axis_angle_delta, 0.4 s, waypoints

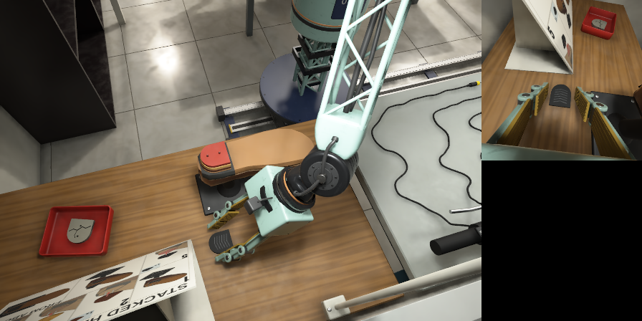R 806 -642 791, 0 -61 -79, -100 0 0, 67. Camera 1012 -660 1555, -46 14 -88, 28 96 1

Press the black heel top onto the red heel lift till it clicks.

position: 0.0 0.0 0.0; rotation: 0.37 -0.86 0.34 0.1; gripper: 4.1
